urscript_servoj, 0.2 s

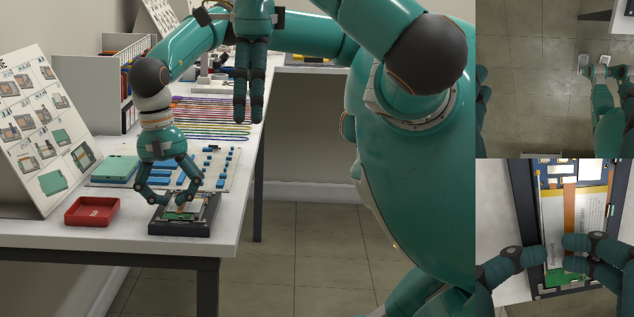R joints 133 18 -99 67 -59 78 69, 477 117 792, -18 -1 -98, -98 -1 18, 12, tips 0 -16 130, 12 14 131, -12 14 130. L joints 133 117 -63 122 -55 115 -47, 321 382 1038, 0 0 -100, 0 -100 0, 126, tips 0 75 145, 12 -74 147, -12 -74 147. Torso joints 338. Base. Camera 250 1468 1251, 8 -96 -26, -100 -9 2
servoj([2.3253, 0.3199, -1.7253, 1.1660, -1.0366, 1.3535, 1.2010]) # right
rq_move(230) # right
set_thumb([0.000, -0.016, 0.130]) # right
set_index([0.012, 0.014, 0.131]) # right
set_middle([-0.012, 0.014, 0.130]) # right
servoj([2.3177, 2.0495, -1.1071, 2.1253, -0.9640, 2.0044, -0.8222]) # left
rq_move(0) # left
set_thumb([0.000, 0.075, 0.145]) # left
set_index([0.012, -0.074, 0.147]) # left
set_middle([-0.012, -0.074, 0.147]) # left
set_torso([0.338])
set_base([0.000, 0.000, 0.0000])

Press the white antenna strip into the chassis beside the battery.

servoj([2.3224, 0.3190, -1.7268, 1.1665, -1.0388, 1.3499, 1.2012]) # right
